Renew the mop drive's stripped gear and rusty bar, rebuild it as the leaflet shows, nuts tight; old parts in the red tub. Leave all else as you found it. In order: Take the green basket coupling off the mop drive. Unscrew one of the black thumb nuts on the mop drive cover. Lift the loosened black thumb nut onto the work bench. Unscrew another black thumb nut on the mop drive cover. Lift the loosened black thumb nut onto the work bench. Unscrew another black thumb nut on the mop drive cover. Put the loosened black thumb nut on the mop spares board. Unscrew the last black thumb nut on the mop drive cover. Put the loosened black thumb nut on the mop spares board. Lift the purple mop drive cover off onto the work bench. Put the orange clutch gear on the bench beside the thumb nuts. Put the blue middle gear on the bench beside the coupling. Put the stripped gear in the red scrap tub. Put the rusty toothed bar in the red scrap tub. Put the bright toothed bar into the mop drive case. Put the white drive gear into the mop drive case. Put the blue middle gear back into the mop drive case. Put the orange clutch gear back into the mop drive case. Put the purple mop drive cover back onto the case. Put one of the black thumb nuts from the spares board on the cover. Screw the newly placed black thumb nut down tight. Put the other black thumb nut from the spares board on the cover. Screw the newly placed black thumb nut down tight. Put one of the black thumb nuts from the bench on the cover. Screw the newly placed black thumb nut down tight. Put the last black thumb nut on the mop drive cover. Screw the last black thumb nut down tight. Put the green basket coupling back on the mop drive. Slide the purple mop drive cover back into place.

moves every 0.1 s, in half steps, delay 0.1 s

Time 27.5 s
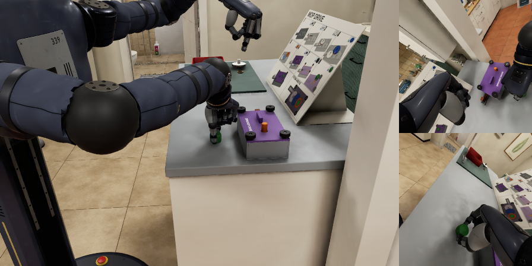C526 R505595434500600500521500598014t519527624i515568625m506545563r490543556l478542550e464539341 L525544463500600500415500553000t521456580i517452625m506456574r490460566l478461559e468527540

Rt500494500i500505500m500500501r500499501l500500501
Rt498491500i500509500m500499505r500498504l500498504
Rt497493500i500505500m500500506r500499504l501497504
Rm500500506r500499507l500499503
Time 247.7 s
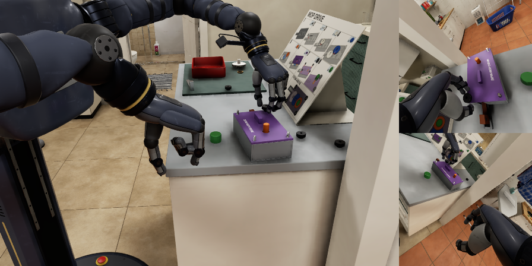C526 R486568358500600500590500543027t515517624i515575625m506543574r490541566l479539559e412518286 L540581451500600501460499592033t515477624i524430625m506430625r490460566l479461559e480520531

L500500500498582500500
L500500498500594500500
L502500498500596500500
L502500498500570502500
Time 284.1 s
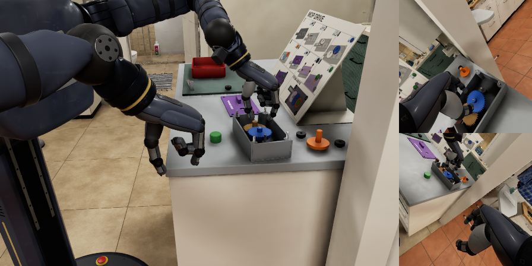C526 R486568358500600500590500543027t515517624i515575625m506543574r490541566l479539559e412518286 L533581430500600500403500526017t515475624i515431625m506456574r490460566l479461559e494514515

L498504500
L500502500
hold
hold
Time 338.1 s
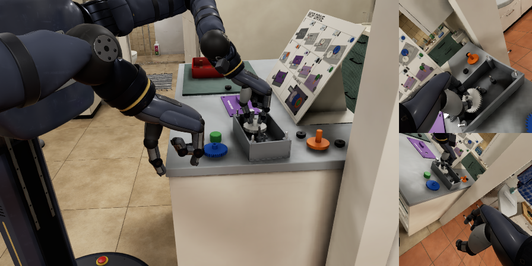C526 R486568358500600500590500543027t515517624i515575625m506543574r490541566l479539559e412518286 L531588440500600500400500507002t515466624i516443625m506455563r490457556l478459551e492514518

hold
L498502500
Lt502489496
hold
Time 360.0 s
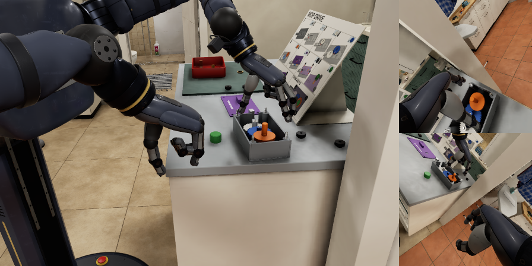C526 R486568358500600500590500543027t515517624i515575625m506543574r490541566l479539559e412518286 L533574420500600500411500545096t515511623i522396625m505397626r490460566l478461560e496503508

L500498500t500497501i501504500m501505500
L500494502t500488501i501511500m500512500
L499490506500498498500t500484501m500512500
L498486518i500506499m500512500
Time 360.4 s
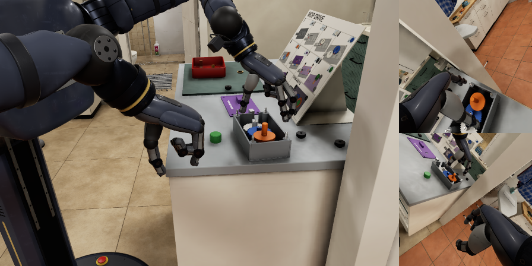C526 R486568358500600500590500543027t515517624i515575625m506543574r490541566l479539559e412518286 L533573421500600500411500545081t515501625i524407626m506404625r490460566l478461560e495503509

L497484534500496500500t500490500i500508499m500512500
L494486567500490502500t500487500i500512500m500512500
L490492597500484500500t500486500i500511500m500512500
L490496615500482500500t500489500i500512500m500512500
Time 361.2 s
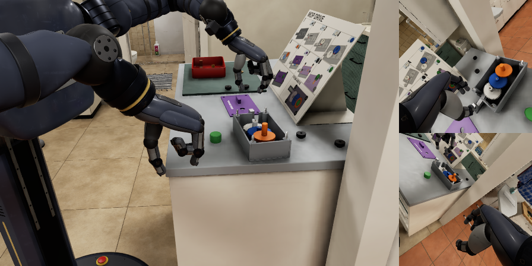C526 R486568358500600500590500543027t515517624i515575625m506543574r490541566l479539559e412518286 L530570459500600500403500523032t515477625i524431626m506429625r490460566l478461560e474516536

L488502623502474500500m500502500
L490506623500474500500t501494499i499504499m500503499r500500499l500500499
L490516617500476500500t500498500i500501500r500499500l501500500
L490546599502478502500i500499500m500501500r500500501e425556514
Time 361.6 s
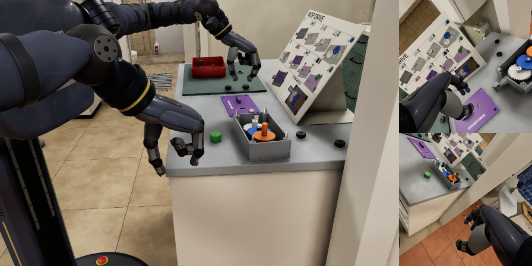C526 R486568358500600500590500543027t515517624i515575625m506543574r490541566l479539559e412518286 L527572489501600499400501501024t515473624i523435625m506433625r490460565l479461559e447535549

L494570575502482502500m500499500r500500501
L498568542502488500500m500499501
L499552516502492500500
L500532504
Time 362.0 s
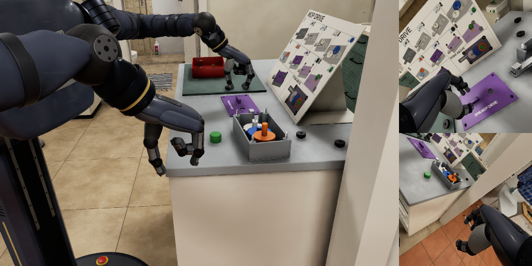C526 R486568358500600500590500543027t515517624i515575625m506543574r490541566l479539559e412518286 L526585499500600500400500491026t515474625i524433625m506433625r490460566l479461560e439540550

L500518500
L500510498e500492502
L500506500e502488502
L500502500
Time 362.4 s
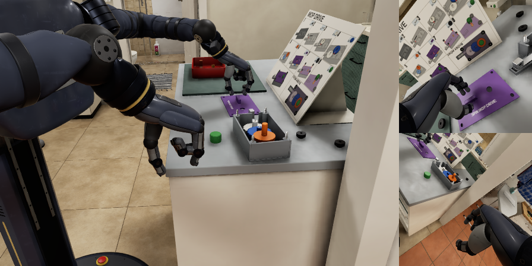C526 R486568358500600500590500543027t515517624i515575625m506543574r490541566l479539559e412518286 L526588500500600500400500491026t515474625i524433625m506433626r490460566l479461560e439538550

hold
L500500498
hold
hold
L500510500t500495500i500504500m500505500
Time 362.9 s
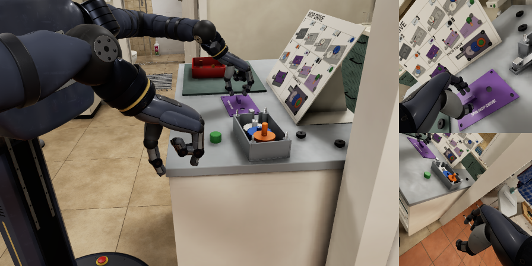C526 R486568358500600500590500543027t515517624i515575625m506543574r490541566l479539559e412518286 L526589499500600500400500491026t515474625i524433625m506433626r490460566l479461560e440538550

L500520498t500494500i500505500m500506500
L500522498500498500500t500494500i500505500m500506500e506486501
L500518500t500495500i500505500m500506500e506482501
L500512500t500495500i500505500m500506500
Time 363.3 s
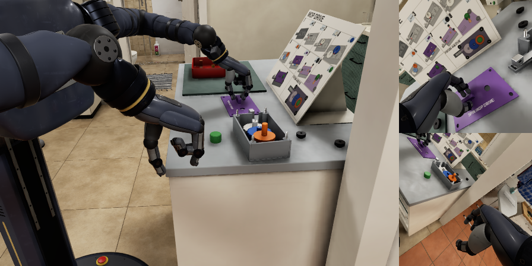C526 R486568358500600500590500543027t515517624i515575625m506543574r490541566l479539559e412518286 L526593499500600500401500490014t515467625i524438626m506439626r490460566l479461560e441536550

L500506500t500495500i500505500m500506500
L500504500t500495500i500506500m500506500
Lt500500499i500506500m500501499
Lt501493498i499503499m500504498
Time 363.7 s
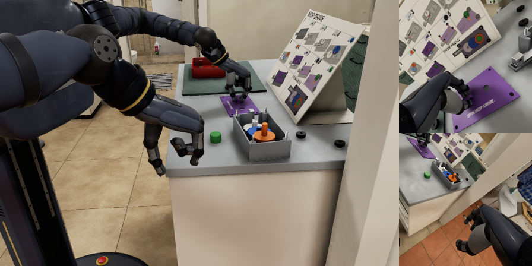C526 R486568358500600500590500543027t515517624i515575625m506543574r490541566l479539559e412518286 L526594499500600500401500490007t515465625i524443626m506443627r490460566l479461560e441535550

Lt502482493i498507497m499509495r500500497l500500498
Lt503471488i497510494m499513493l500500497
Lt503470487i498512495m499514493r500500497
Li498513495r500500497l501500497
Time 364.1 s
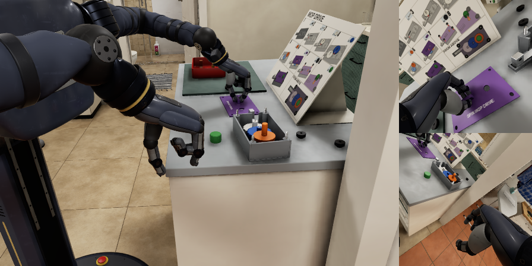C526 R486568358500600500590500543027t515517624i515575625m506543574r490541566l479539559e412518286 L526594499500600500401500490004t515463624i523444625m506444625r490460563l479461557e441535550

L500496500r500500497
L500490500r500500497l501499498
L500478500i497513494r500500497l500500498
L500464498
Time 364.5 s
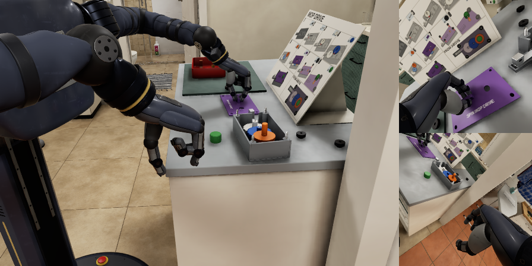C526 R486568358500600500590500543027t515517624i515575625m506543574r490541566l479539559e412518286 L526592499500600500401500490004t515463624i524444625m506444626r490460560l479460554e441535550

L501436494r500499497l500500498
L503412486
L509408459
L516418428r499499499l500499499
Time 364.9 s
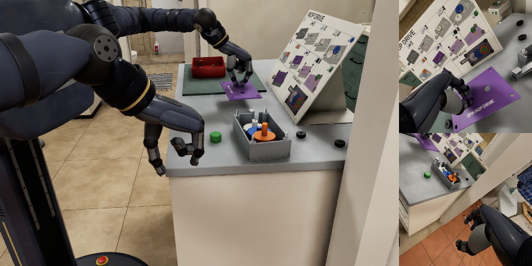C526 R486568358500600500590500543027t515517624i515575625m506543574r490541566l479539559e412518286 L527575495500600500401500490004t515463624i525444625m507444626r491459557l479460553e445533549

L522448400500498500500
L524478384
L526494377t504472487r500499499l500499499e615434440
L526498379
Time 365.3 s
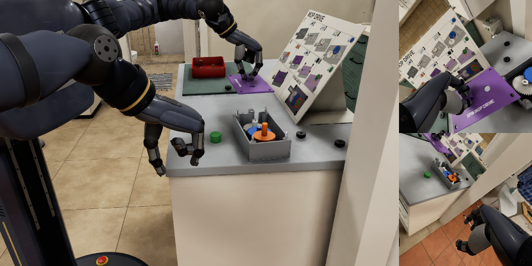C526 R486568358500600500590500543027t515517624i515575625m506543574r490541566l479539559e412518286 L532568471500600500401500489004t515463624i525444625m507444626r490459557l478459552e469521540

L524500384500498500500
L523504388
L519506414
L511510445
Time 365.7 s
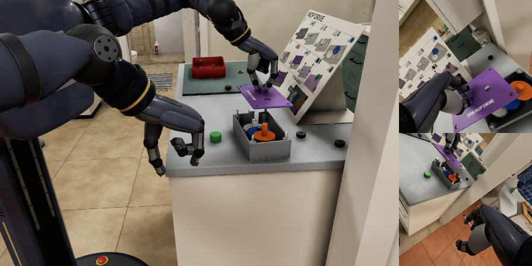C526 R486568358500600500590500543027t515517624i515575625m506543574r490541566l479539559e412518286 L537569447499600501401500488004t515463624i525444625m507444626r490458556l478459551e489511522

L506512471
L501510488
L500506496
L500504498
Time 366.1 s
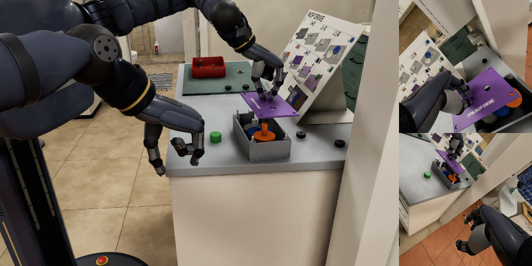C526 R486568358500600500590500543027t515517624i515575625m506543574r490541566l479539559e412518286 L538571443500600500401500488004t515463624i525444625m507444626r490458556l478459551e492511518

hold
hold
L500500500
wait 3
L489502487
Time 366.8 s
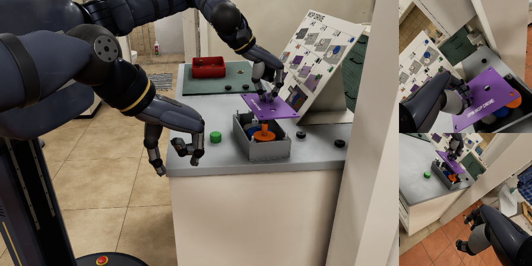C526 R486568358500600500590500543027t515517624i515575625m506543574r490541566l479539559e412518286 L538572443500600500401500488004t515463624i525444625m507444626r490458556l478459551e492512518

L480506474e512490481
L477510466
L477508466502500498500
L482506475
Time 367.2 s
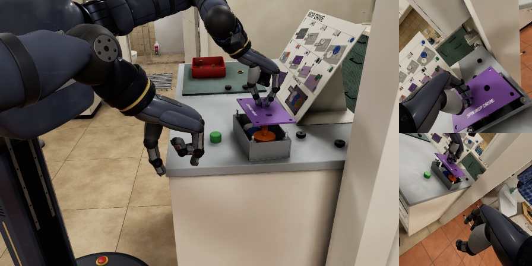C526 R486568358500600500590500543027t515517624i515575625m506543574r490541566l479539559e412518286 L533574436501600501401501488004t515463624i525444625m507444626r490458556l478459551e495510512

L491504485
L495502492
L498500496
hold
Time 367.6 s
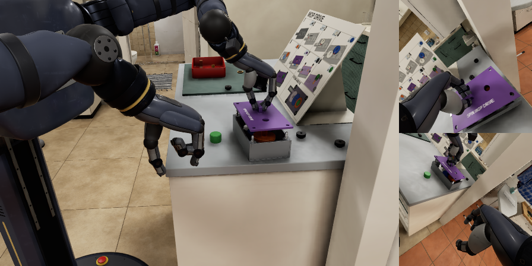C526 R486568358500600500590500543027t515517624i515575625m506543574r490541566l479539559e412518286 L532574434501600501401501488004t515463624i525444625m507444626r490458556l478459551e497510510

hold
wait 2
L500500500
L500504500
L498508500
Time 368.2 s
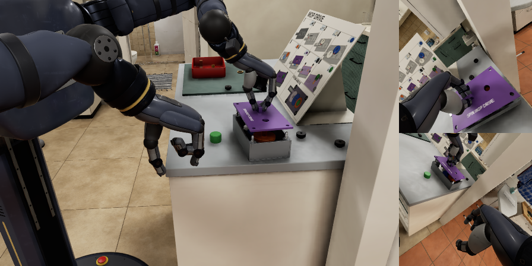C526 R486568358500600500590500543027t515517624i515575625m506543574r490541566l479539559e412518286 L532575434501600501401501488004t515463624i525444625m507444626r490458556l478459551e497510510

L498510500
L500510500
L500510500
L500510500
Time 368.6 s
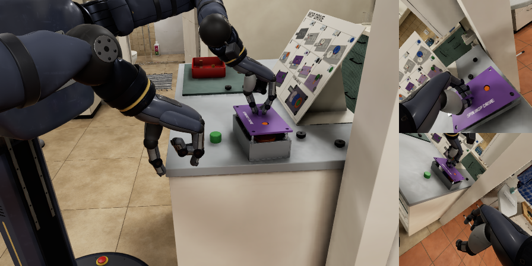C526 R486568358500600500590500543027t515517624i515575625m506543574r490541566l479539559e412518286 L532577434501600501401501488004t515463624i525444625m507444626r490458556l478459551e497511509

L500508500
L500508500
L498510500
L498510500
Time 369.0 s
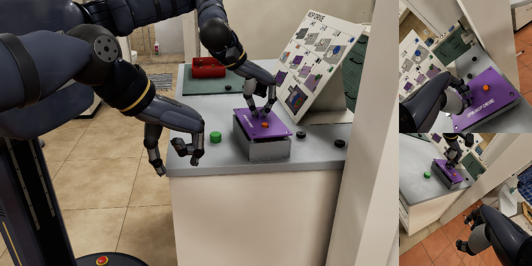C526 R486568358500600500590500543027t515517624i515575625m506543574r490541566l479539559e412518286 L532579434501600501401501488004t515463624i525444625m507444626r490458556l478459551e498513509

L500510500
L500510500
L500508500
hold
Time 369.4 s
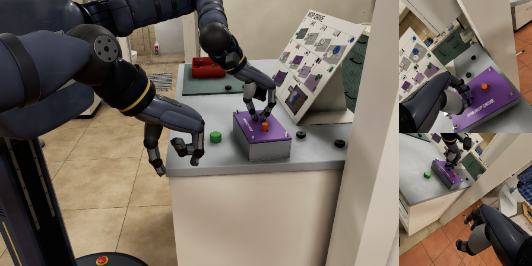C526 R486568358500600500590500543027t515517624i515575625m506543574r490541566l479539559e412518286 L532582434501600501401501488004t515463624i525444625m507444626r490458556l478459551e498514509

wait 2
Lt502486495i498507497m499508496
Lt500499500i500501500m500501500
Lt500501500i500498500m500499500
Lt500502500i500497500m500497500
Lt500503500i500496500m500496500
Lt500507499i500493500m500491499r500501502l500501501
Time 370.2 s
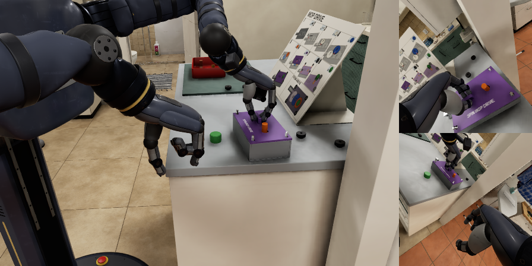C526 R486568358500600500590500543027t515517624i515575625m506543574r490541566l479539559e412518286 L532582434501600501401501488010t515466625i525441625m506441626r490458556l478459551e498514509

Lt500515499i500485500m500485499r500503503l501503503
Lt500513500i499487500r500501506l501502505
Ll500501503
Lr500500503l500500502
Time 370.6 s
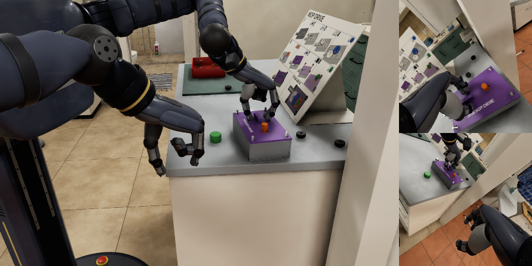C526 R486568358500600500590500543027t515517624i515575625m506543574r490541566l479539559e412518286 L532582434501600501401501488037t515479624i524427625m506427625r490460561l479461555e498514509

Lr500500502l500500502
Lr500500502
Lr500499503
Lr500500502l501500502
Lr500500502
L500498500
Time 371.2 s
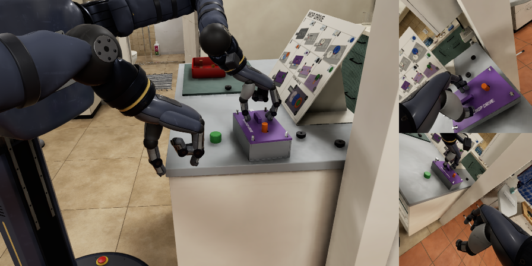C526 R486568358500600500590500543027t515517624i515575625m506543574r490541566l479539559e412518286 L532582434501600501401501488040t515481624i524426625m506426625r490460565l479461558e498514509

L500496500l500500501
L500492500
L498482502e496486502
L498468504e493480507
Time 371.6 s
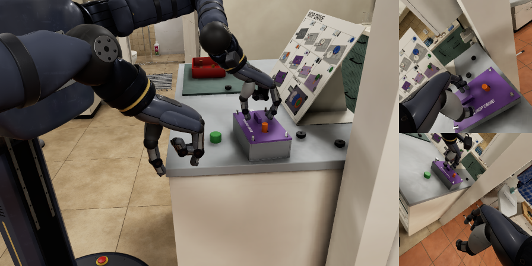C526 R486568358500600500590500543027t515517624i515575625m506543574r490541566l479539559e412518286 L532580434501600501401501488040t515481624i524426625m506426625r490460566l479461559e498513509

L500464528e479488532
L502470572e454504570
L503480608e428522602
L504492624e413532606
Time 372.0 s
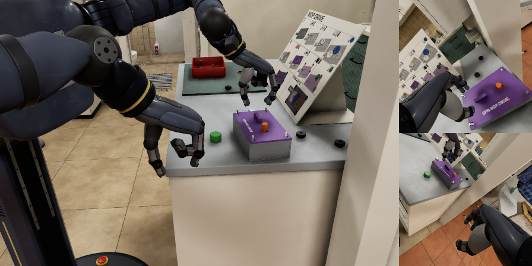C526 R486568357500600500590500543027t515517624i515575625m506543574r490541566l479539559e412518286 L532573448501600501401501488040t515481624i524426625m506426625r490460566l479461559e488513523

L505498626
L504500624500500500500
L504498624
L503500626
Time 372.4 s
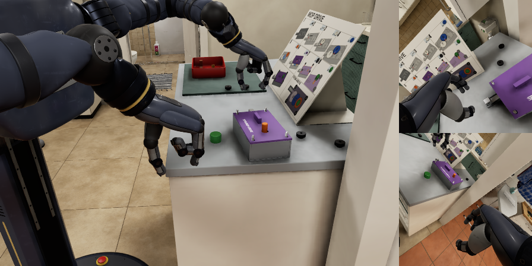C526 R486568358500600500590500543027t515517624i515575625m506543574r490541566l479539559e412518286 L533573476501600500401501488040t515481624i524426625m506426625r490460566l479461559e465524542

L503502628
L505500626
L505500626500500502500e421546519
L504502624
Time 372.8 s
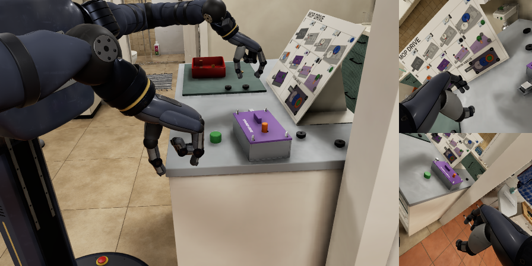C526 R486568358500600500590500543027t515517624i515575625m506543574r490541566l479539559e412518286 L534573504500600500401500488040t515481624i524426625m506426625r490460566l479461559e445534549

L504514618
L503538612
L503552586
L502554546e484514499
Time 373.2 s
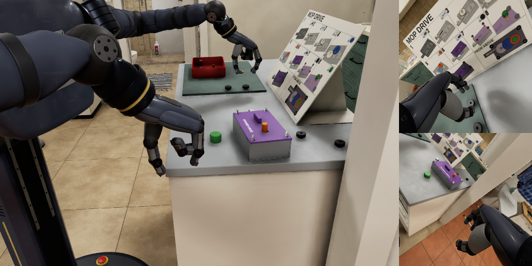C526 R486568358500600500590500543027t515517624i515575625m506543574r490541566l479539559e412518286 L535580528500600500401500488040t515481624i524426625m506426625r490460566l479461559e435538550

L499544516
L500528504
L500516500
L500508500
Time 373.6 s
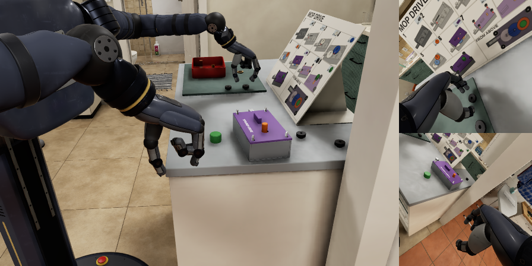C526 R486568358500600500590500543027t515517624i515575625m506543574r490541566l479539559e412518286 L535587530500600500401500488040t515481624i524426625m506426625r490460566l479461559e434540550

hold
L500502498
hold
hold
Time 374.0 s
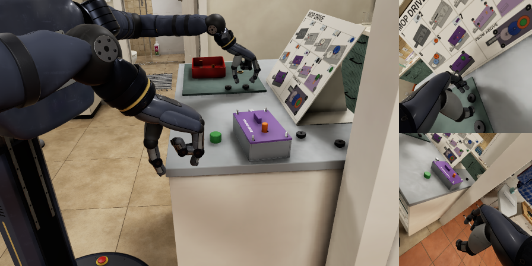C526 R486568358500600500590500543027t515517624i515575625m506543574r490541566l479539559e412518286 L535588530500600500401500488040t515481624i524426625m506426625r490460566l479461559e434540550

L500500500
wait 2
L502510500t500495500i500505500m500505500
L502520502
L502520502t500495500i500505500
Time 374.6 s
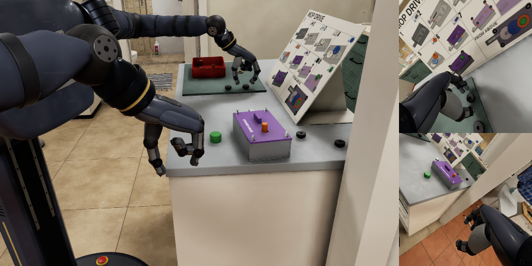C526 R486568358500600500590500543027t515517624i515575625m506543574r490541566l479539559e412518286 L535590530500600500401500488033t515477624i524429625m506429625r490460566l479461559e434539550

L500518500t500495500i500505500m500505500
L500512500i500505500
L500506500t500496500i500505500m500505500
Lt500495500i500505500m500505500
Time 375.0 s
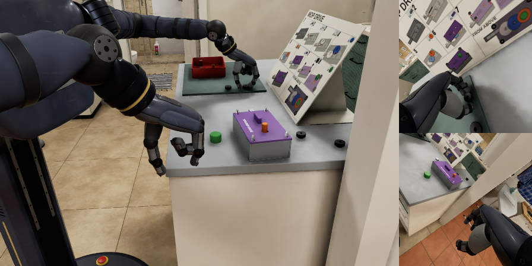C526 R486568358500600500590500543027t515517624i515575625m506543574r490541566l479539559e412518286 L536593530500600500401500488023t515473625i524435625m506434625r490460566l479461559e434539550

Li500505500m500505500
Lt500495500i500505500m500505500
Lt500501500i500500499m500505500
Lt500493498i499504499m500502499
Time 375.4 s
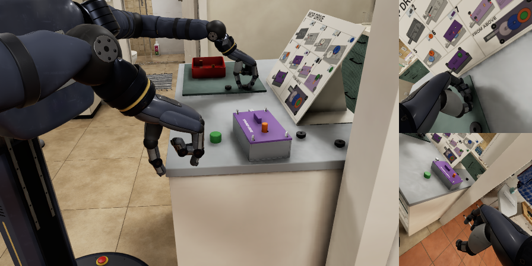C526 R486568358500600500590500543027t515517624i515575625m506543574r490541566l479539559e412518286 L536593530500600500401500488018t515471625i524438626m506439626r490460566l479461559e434539550

Lt501486496i499506498m500504498r500500497l500499498
Lt501485496l501500497
Lm499504498r500500497l501499497e500522496
Li499508498m499505498r500500497l501499498e496536494
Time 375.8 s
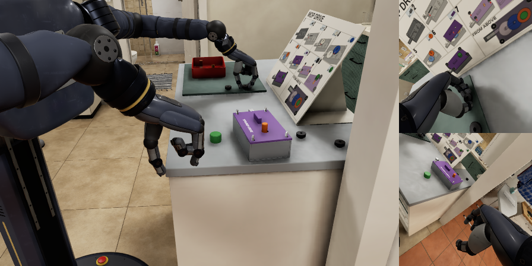C526 R486568358500600500590500543027t515517624i515575625m506543574r490541566l479539559e412518286 L536593530500600500401500488016t515469624i524438626m507439625r490460563l479461557e434541550

Lr500500497l500500498e495540492
Lt502487496l500500498e497542490
L500500500t502486496m500506497r500500497l500500498e499544488
Ll500499498e499546486
